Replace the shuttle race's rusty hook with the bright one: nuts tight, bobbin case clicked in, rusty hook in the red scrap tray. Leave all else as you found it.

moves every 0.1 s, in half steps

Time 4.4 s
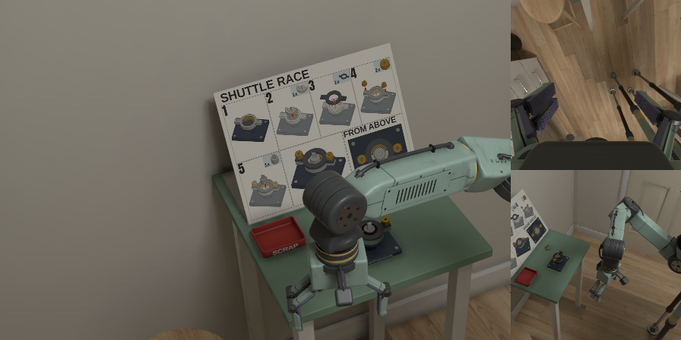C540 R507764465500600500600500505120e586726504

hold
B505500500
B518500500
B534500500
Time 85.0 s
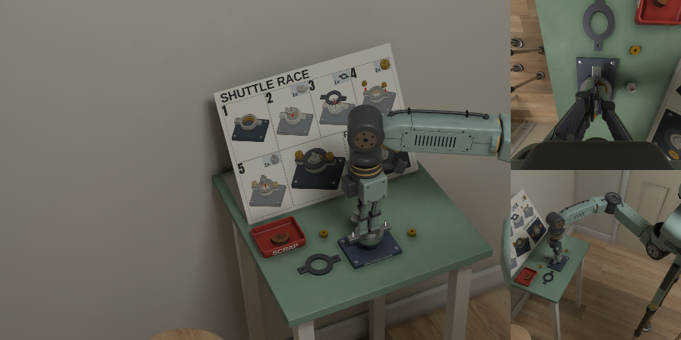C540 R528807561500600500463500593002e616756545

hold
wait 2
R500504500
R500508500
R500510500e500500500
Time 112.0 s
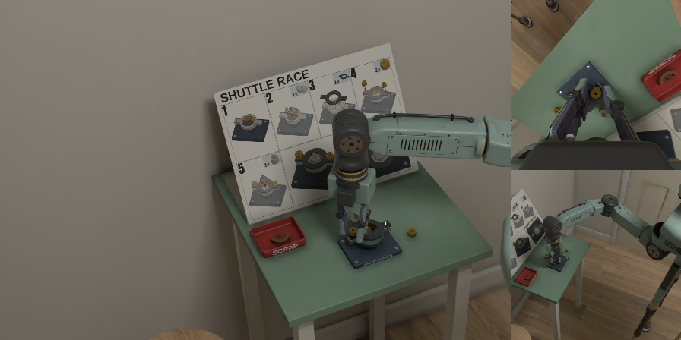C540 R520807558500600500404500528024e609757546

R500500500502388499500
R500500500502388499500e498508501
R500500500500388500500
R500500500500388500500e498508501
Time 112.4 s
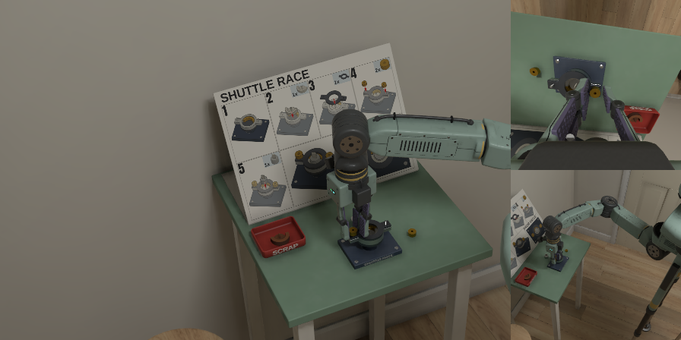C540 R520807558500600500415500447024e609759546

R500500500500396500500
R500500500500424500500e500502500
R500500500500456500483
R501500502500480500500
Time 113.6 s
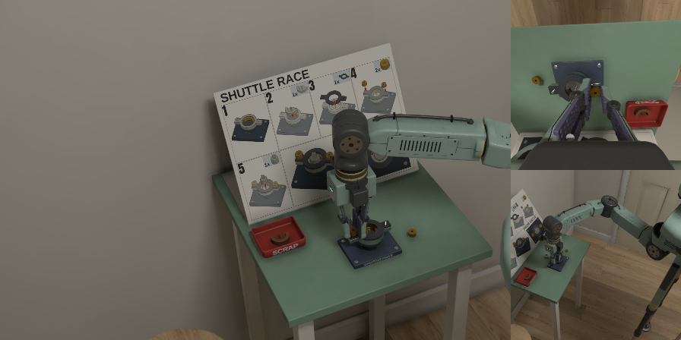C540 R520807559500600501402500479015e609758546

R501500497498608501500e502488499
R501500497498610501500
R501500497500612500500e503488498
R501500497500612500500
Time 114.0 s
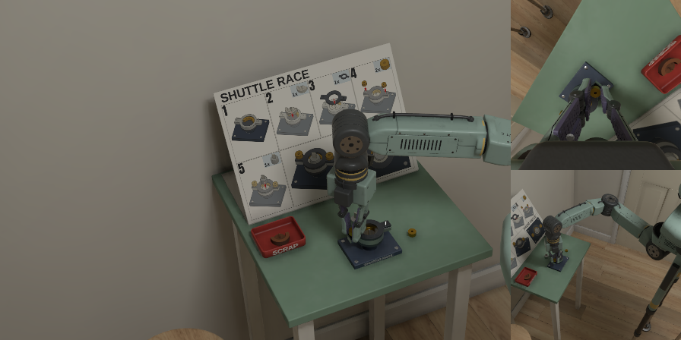C540 R520807559500600501419500559015e609756546

R501500497498608501500e503488498
R501500497498608501500
R500500496498610501500e499486498
R500500496500610500500
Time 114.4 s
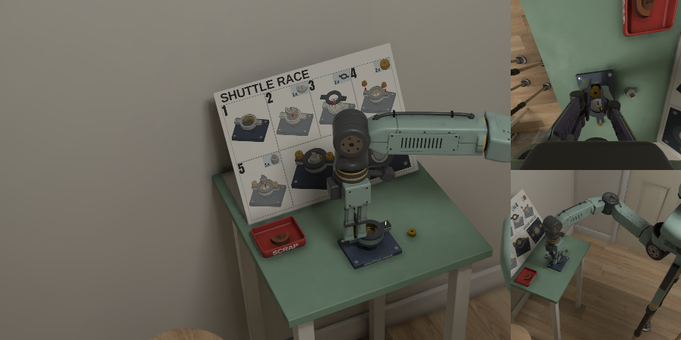C540 R521807559500600501490499599015e610753545

R500500496498608501500e499486498
R500500496498610501500
R500500496498610501500e496484498
R498498497498608501500
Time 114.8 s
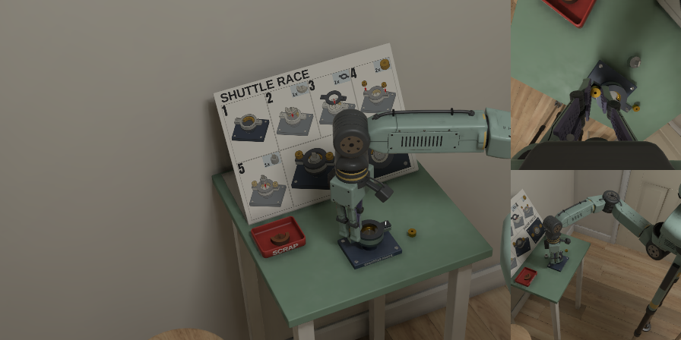C540 R521807559500600501566499575015e610750545

R498498497498610501500e498484497
R498498497498610501500
R498498497498610501500e500480496
R498498497500610500500
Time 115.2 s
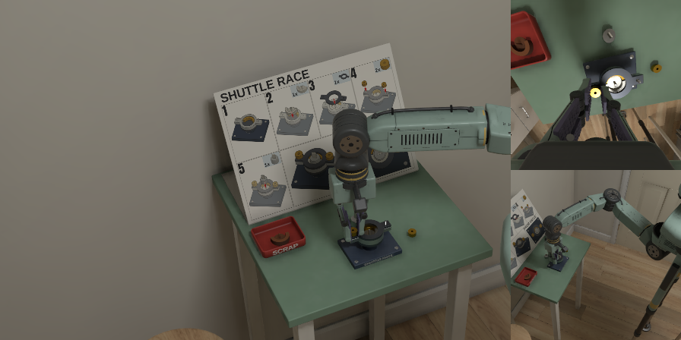C540 R521807559500600500600500501015e610746544

R498498497500612500500e497478495
R498498497500610500500
R498498497501610502500e499476494
R499498498501612502500
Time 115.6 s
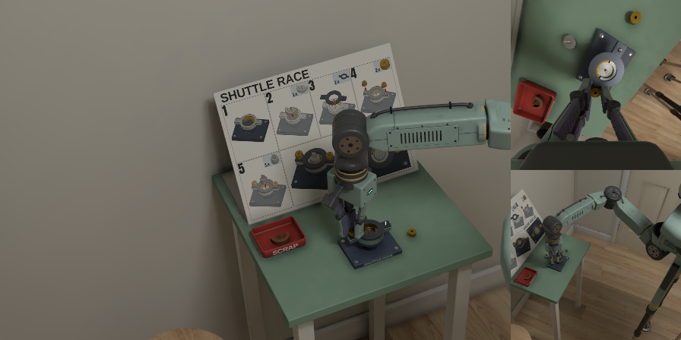C540 R521807559500600500568500426015e609742543

R499498498500606500500e498476492
R499498498500576500500
R499498498500542500510
R499498498500520500509
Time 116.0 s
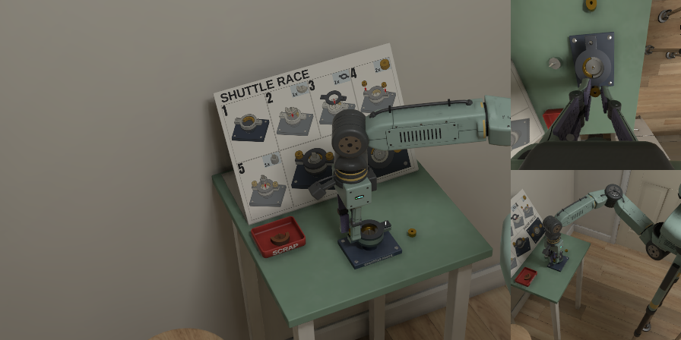C540 R520807558500600500525500403019e609739542

R500498500500508500500
hold
hold
hold
hold
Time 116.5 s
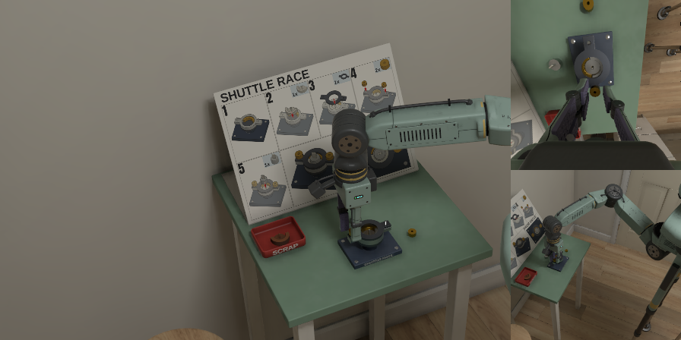C540 R521806558501600500523500403024e609738542

R500500500500456500500e501506502
R500502500500412500500
R500502500500396500500e504522507
R500500500500392500500
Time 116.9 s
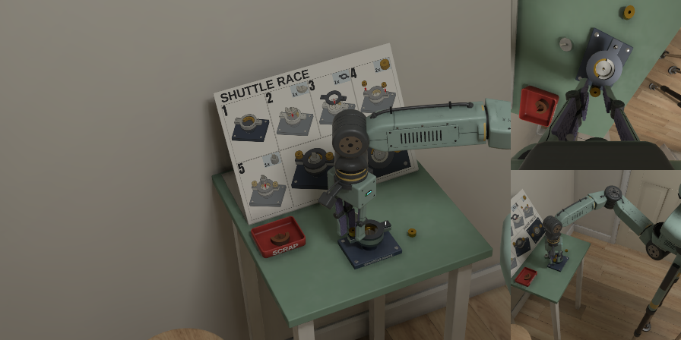C540 R521807558500600500576500435024e609741543

R500498500500392500500e503518505
R500502500500394500500
R498500501500394500500e500518504
R499500498500396500500
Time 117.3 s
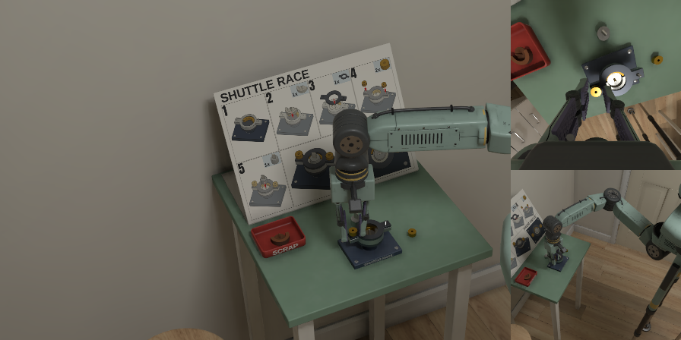C540 R520807558500600500600500509024e610746544

R500500500500392500500e498516504
R500500500500392500500
R500500500500394500500e498514504
R500500500502394499500
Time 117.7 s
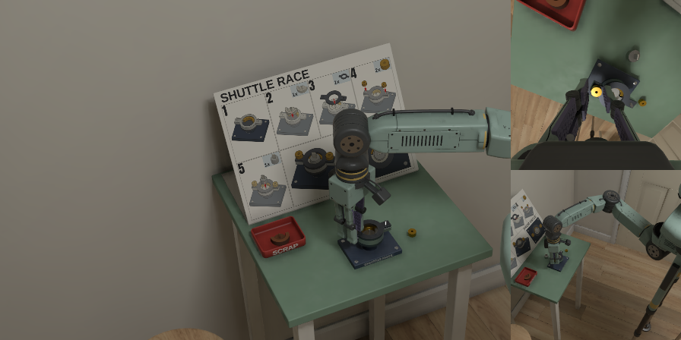C540 R521806559500600500562500579024e610750545

R500500500502394499500e495514503
R500502500499394498500
R500500500500394500500e497510502
R499500498500392500500
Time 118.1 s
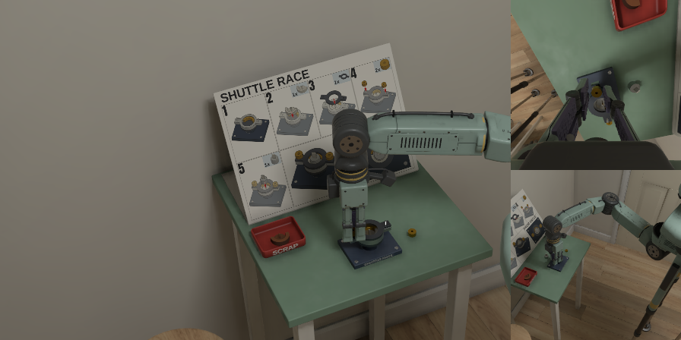C540 R520806558500600500486500599024e610753545

R500500500500392500500e497510502
R500502500500394500500
R501500502500392500500e503510501
R500500500500394500500
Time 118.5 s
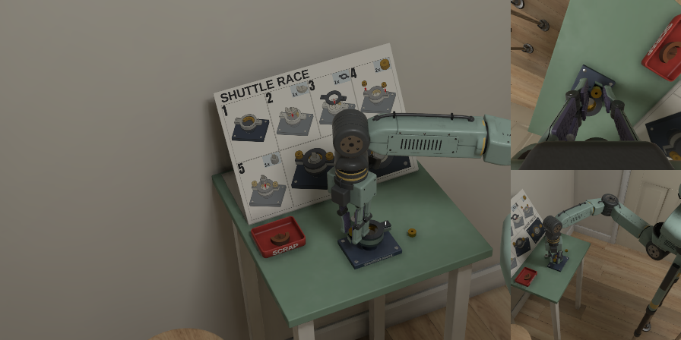C540 R521807559500600500418500558024e610756546

R500500500500394500500e498508501
R500500500500394500500
R500500500500394500500e498506501
R500500500500402500500
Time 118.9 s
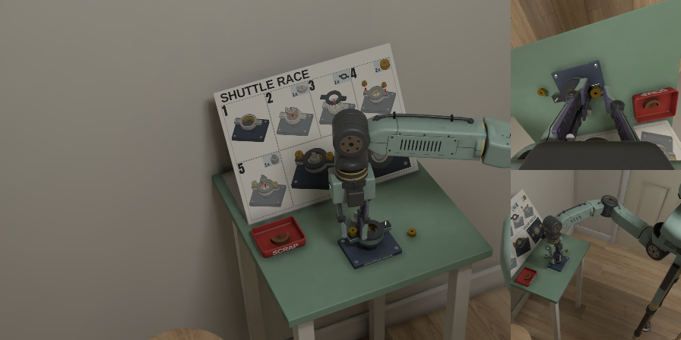C540 R520807558500600500402500483024e609758546

R500500500500440500500
R500500500500478500500
R500500500
hold
R500500500500500500483
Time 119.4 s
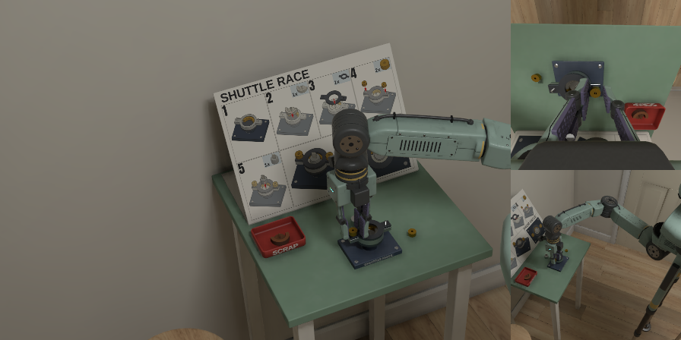C540 R520807558500600500406500465024e609759546

hold
hold
hold
hold
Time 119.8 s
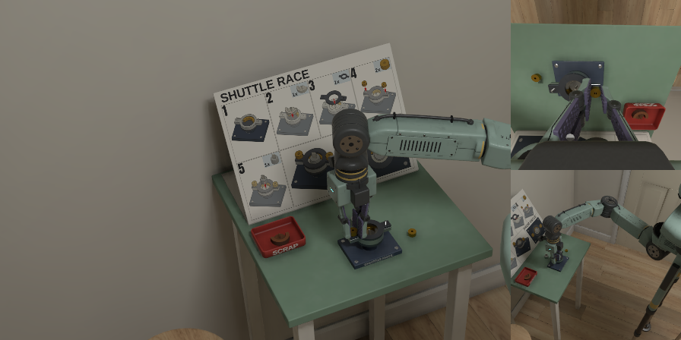C540 R520807558500600500406500465016e609759546

hold
hold
hold
R500500500500542500500e502492499
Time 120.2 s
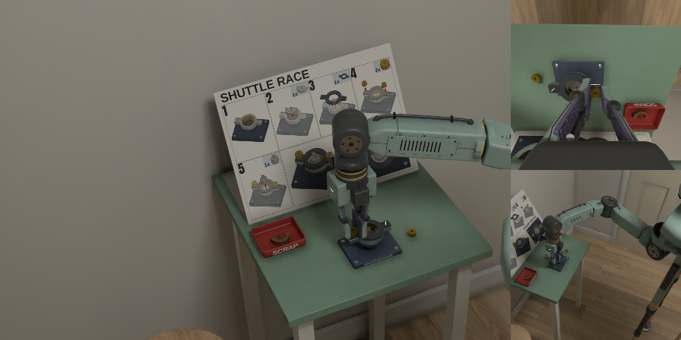C540 R520807558500600500406500465015e609759546

R500500500500584500500
R500500500500596500500e502490499
R500500500500598500500
R500500500500600500500e502492499
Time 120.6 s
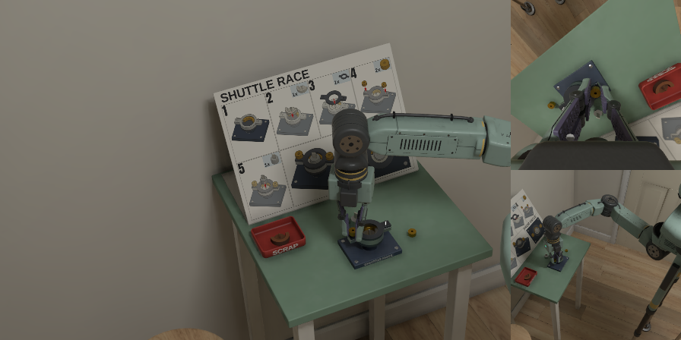C540 R520807559500600500405500532015e609757546

R502500499500598500500
R502500499500602500500e503486498
R502500499500598500500
R501500497500598500500e499488498
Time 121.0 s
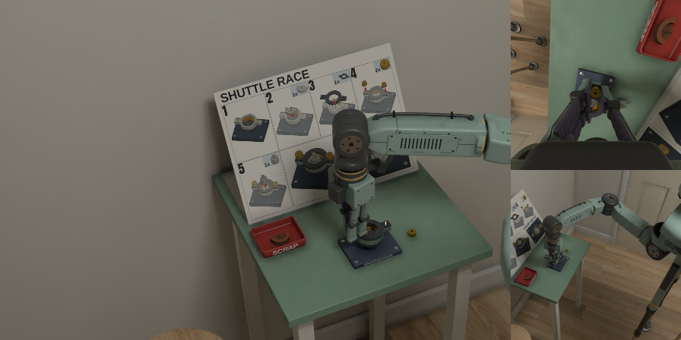C540 R520807559500600500452500588015e610754545

R501500497500600500500
R501500497500598500500e499488498
R502500496499596498500
R502500496498596501500e499486498
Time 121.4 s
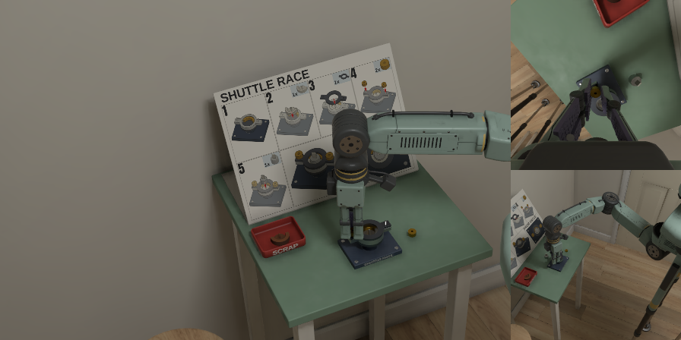C540 R520807559500600501525499597015e610752545

R500500496498600501500
R500500496497598499500e498482497
R500500496497600499500
R500500496500598500500
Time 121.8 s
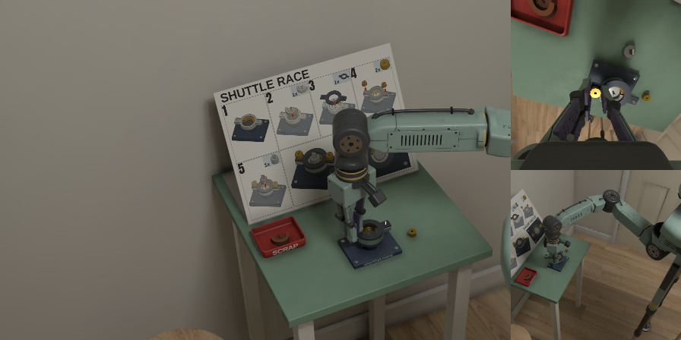C540 R521807559500600500584500553015e610749544

R500500496500596500500e498484497
R500500496498584501500
R498500497498574501500
R498500497500570500500e498486497
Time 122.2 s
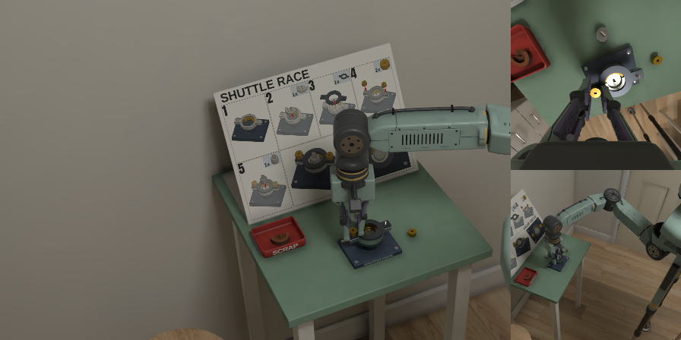C540 R521807559500600500600500491015e610746544

R498498497500570500500
R498500497500568500500
R498498497498568501500e498484497
R497498499498568501500
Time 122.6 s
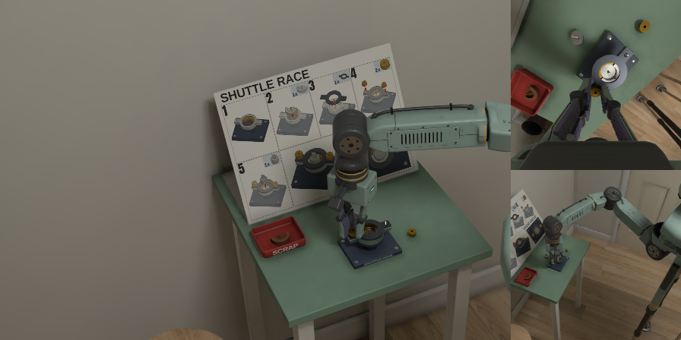C540 R521807559500600500582500443015e610743543

R499498498500564500500
R499498498500540500500
R499500498500516500500
hold
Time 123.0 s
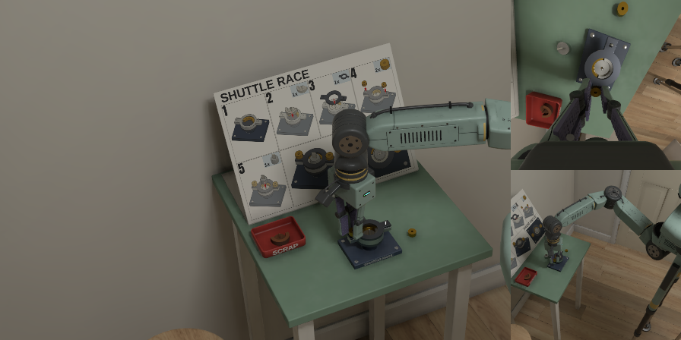C540 R521807559500600500560500420015e609742543

hold
R499500498500500500510
R499500498500500500508
hold
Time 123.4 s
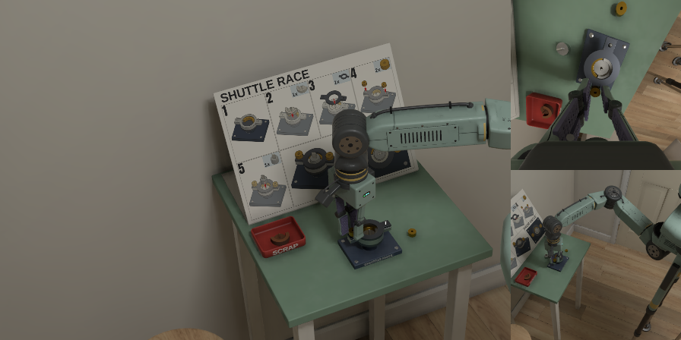C540 R521807558500600500560500420022e609742543

hold
hold
hold
R505482501500482500500e507490496
R512466505500462500500e513488495
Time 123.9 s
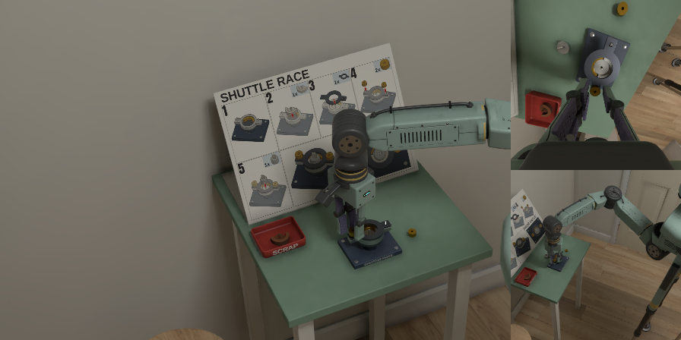C540 R521805558500600500564500423023e610741542

R529470511500436500500e529498497
R547484517500414500500e544510500
R555492519500406500500e548516500
R557494518499404498500e547516498
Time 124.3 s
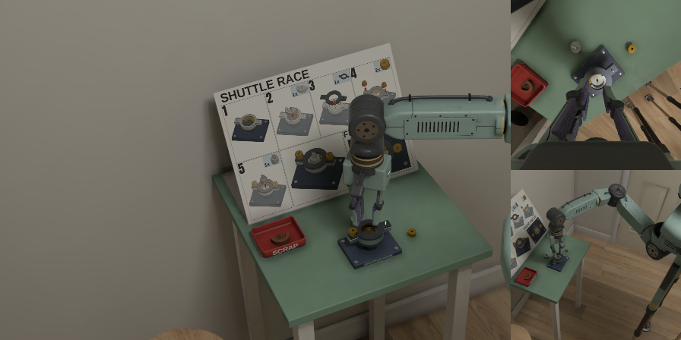C540 R530801562500600501596501472023e618742542

R558498520499400498500e549520497
R558498520500398500500e551524496
R555502519500402500500e544524496
R555506519499400498500e543524494
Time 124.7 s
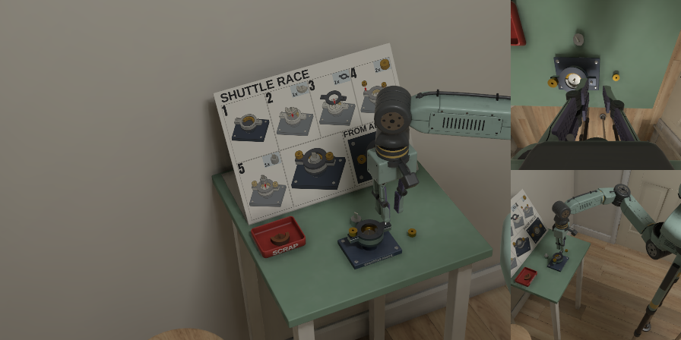C540 R542800566499600500590500544023e629747541

R549520518499400498500e536528495
R541534516502402499500e535534496
R531548510502402499500e527540498
R519552505500408500500e516538500
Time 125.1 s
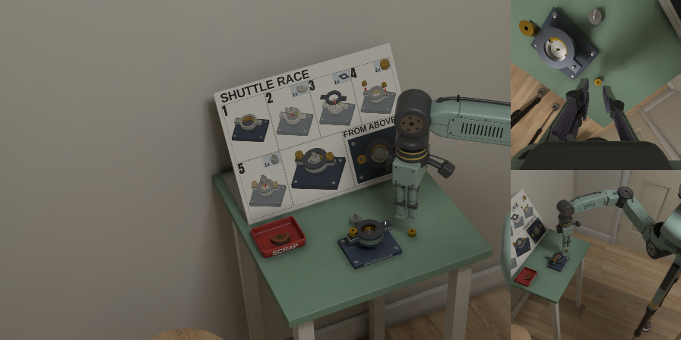C540 R551807569500600500536500593023e637754540

R509548504499426498500e512532500
R504536502500452500500e501520502
R500520500500476500500e498510501
hold
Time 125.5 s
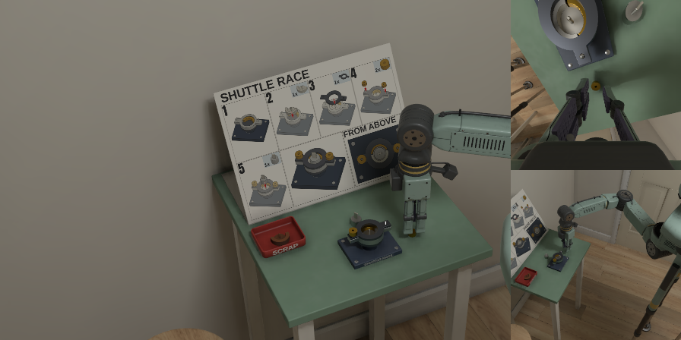C540 R553815569500600500497500600023e638759540

hold
R500500500
hold
hold
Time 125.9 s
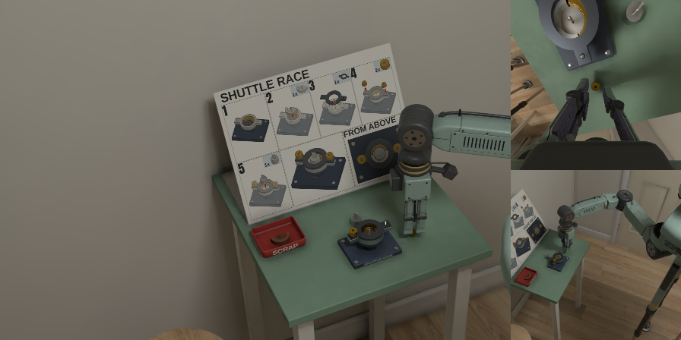C540 R553815569500600500497500600023e638759540

R499514498
R499528498
R500530500
R500524500
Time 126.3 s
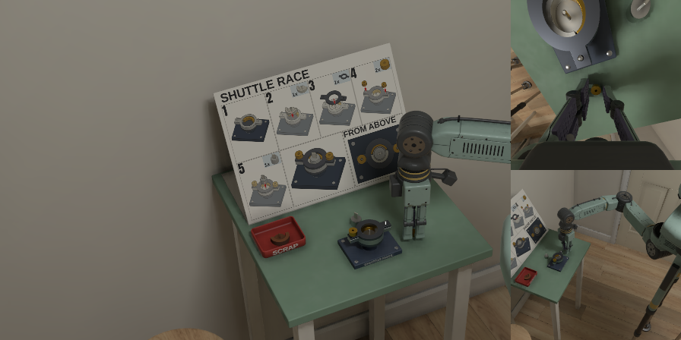C540 R552820569500600500497500600023e638762540

R500512500
hold
hold
R500500500502500499484
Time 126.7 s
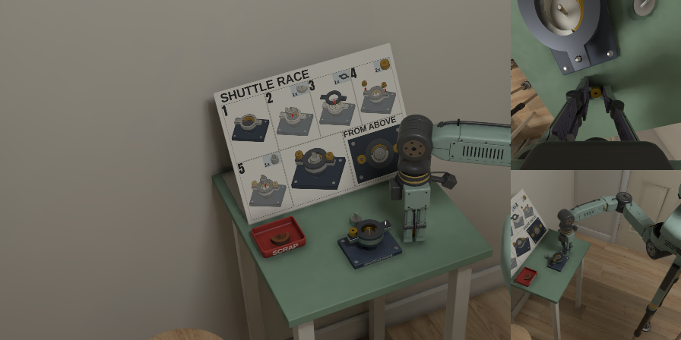C540 R553821569500600500497500600023e638763540

hold
R500500500500500500500
hold
hold
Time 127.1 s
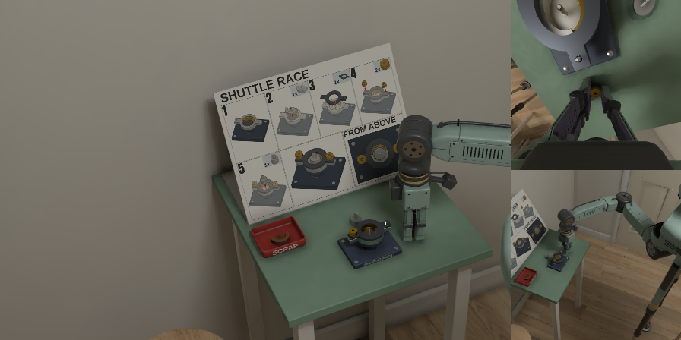C540 R553821569500600500497500600016e638763540

hold
R500492500500490500500
R500476500500474500500
R499464498500452500500e500482500
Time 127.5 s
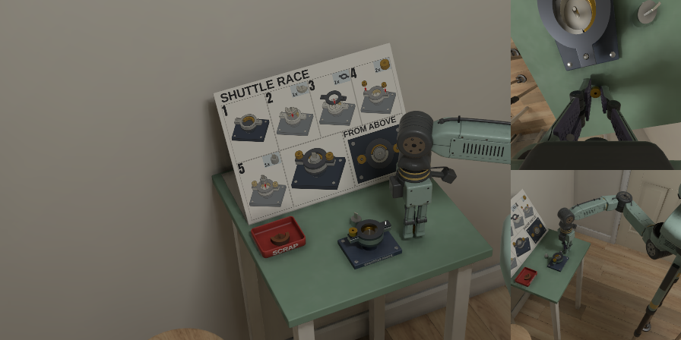C540 R553818569500600500483500599015e638762540

R496460498500426500500e496480500
R495458499500408500500e496484500
R493458500500402500500e494490501
R489454497500400500500e486486503
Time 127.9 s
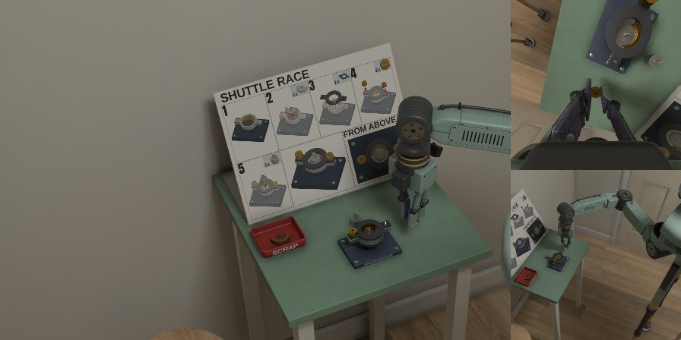C540 R551808569500600500424500565015e637759541

R485458495499400498500e484488504
R481462495499400498500e478488506
R473468493500402500500e476494507
R466476489500402500500e470498508
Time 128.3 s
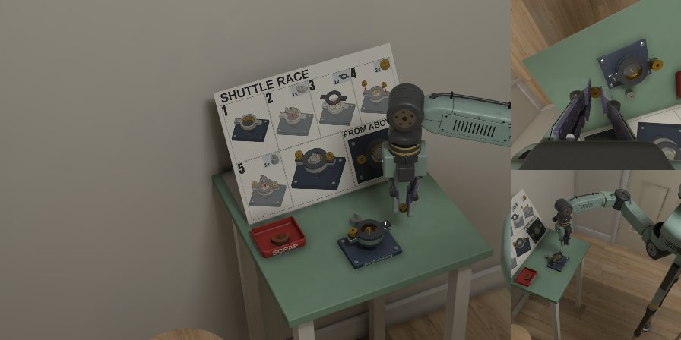C540 R546800567500600500400500497015e632756542

R461486488500402500500e464498509
R461498488500400500500e468508509
R467510491500404500500e474516508
R477518492501418502500e482516505
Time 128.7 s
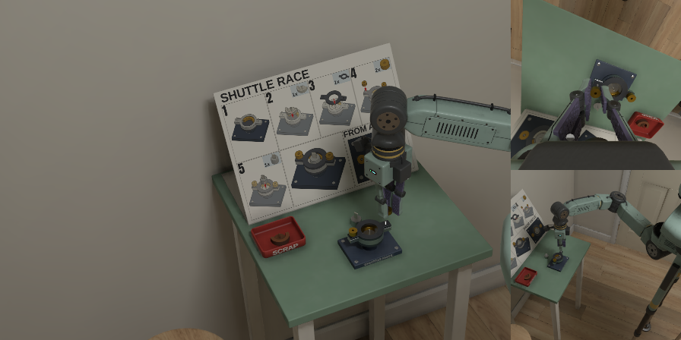C540 R538801565500600500428500430015e625758544

R491520496501442502500e497514502
R497514499500466500500
R500506500500486500500
hold
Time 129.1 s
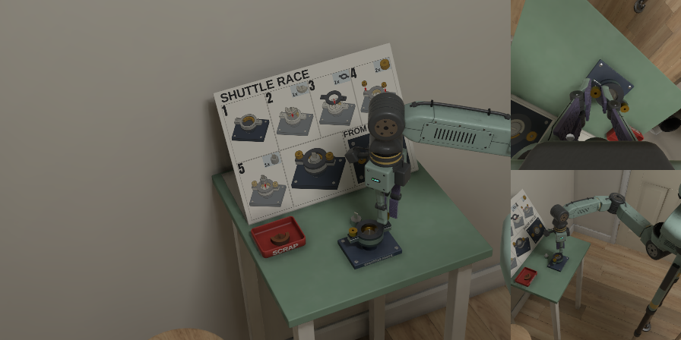C540 R538803565500600500445500416015e624760544

hold
hold
R500506500
R500514500
R501516502
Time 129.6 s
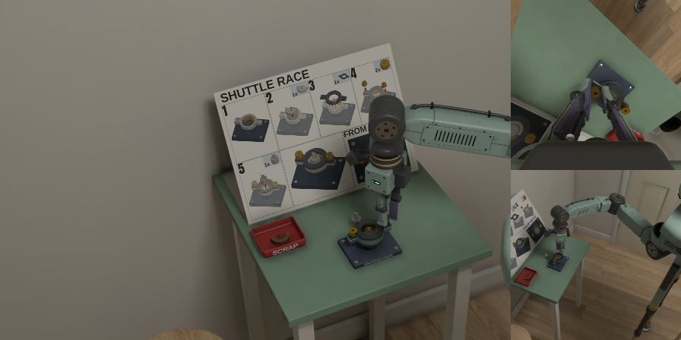C540 R538805565500600500445500416015e624761544

R501514502
R500510500
hold
hold
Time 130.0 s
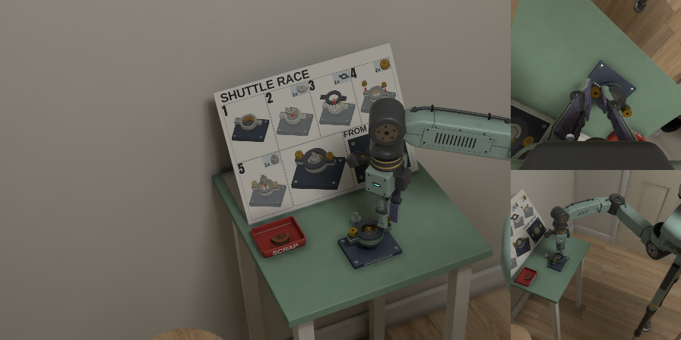C540 R538807565500600500445500416015e625762544

R500502500500546500500
R500502500500592500500e502490499
R500502500500610500500
R500502500500612500500
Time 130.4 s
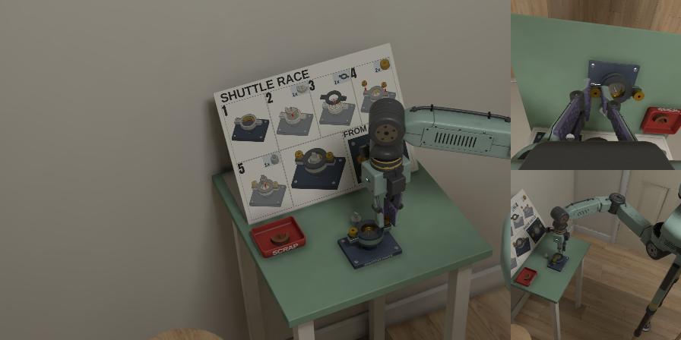C540 R538807565500600500406500467015e625760544

R500502500500612500500e502492499
R500502500500612500500
R500502500500612500500e503488498
R500502500500610500500
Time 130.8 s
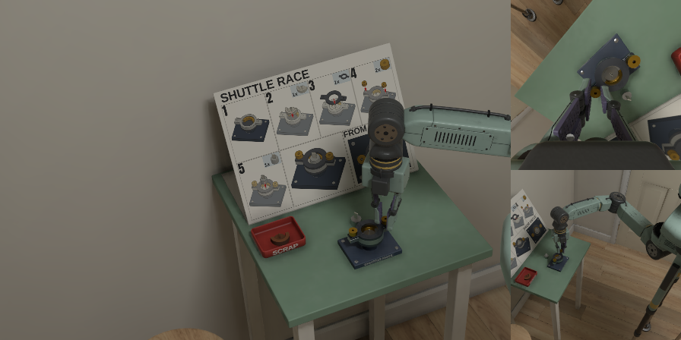C540 R538807565500600500412500548015e625759544

R500502500500612500500e503490498
R502502499500610500500
R501502497500610500500e503488498
R501502497500612500500
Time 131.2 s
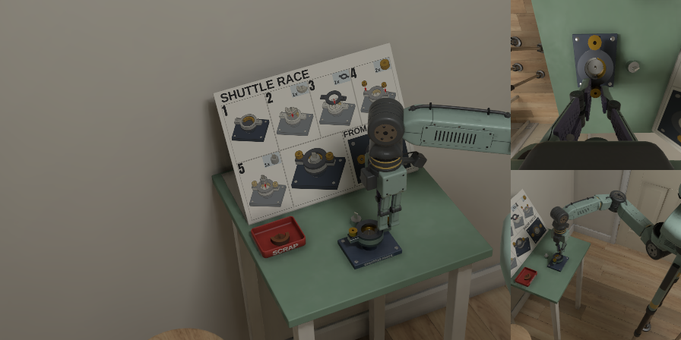C540 R538807565500600500477500597015e625756544

R501502497500610500500e503490498
R501502497500610500500e501482497
R501502497500612500500
R501502497500612500500e499488498
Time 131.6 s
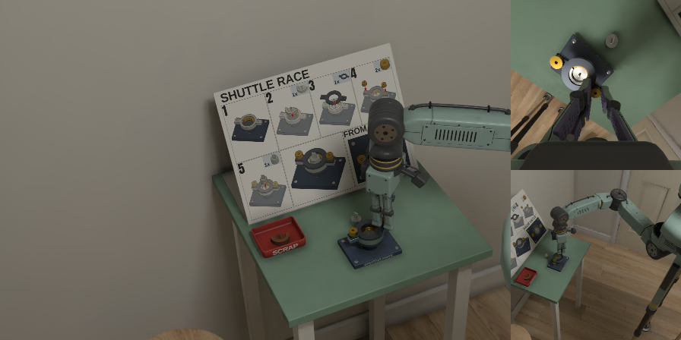C540 R538807565500600500558499582015e625753543

R499502498500610500500
R499502498500608500500e501486497
R499502498500610500500e504480495
R499502498500612500500
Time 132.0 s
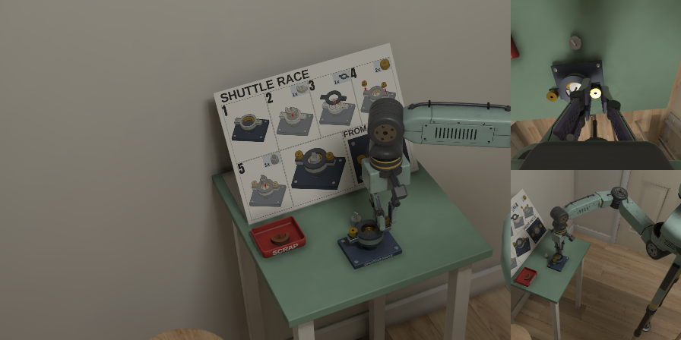C540 R538807565501600500599499512015e625750543

R499502498501614502500e504482495
R499502498501608502500
R499502498500608500500e500480496
R497502499500610500500
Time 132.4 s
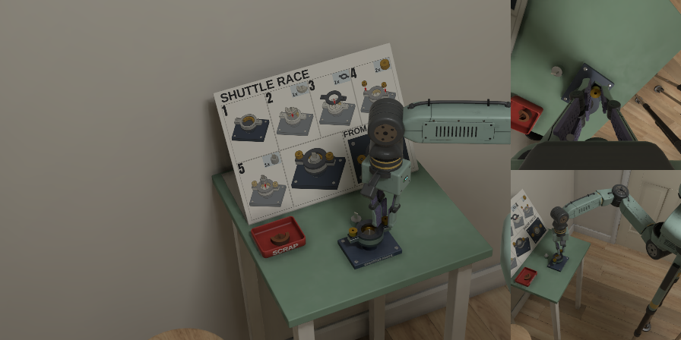C540 R538807565501600500576500434015e625746542

R497502499500610500500e499476494
R497500499501604502500
R497500499501574502500
R497502499500544500510
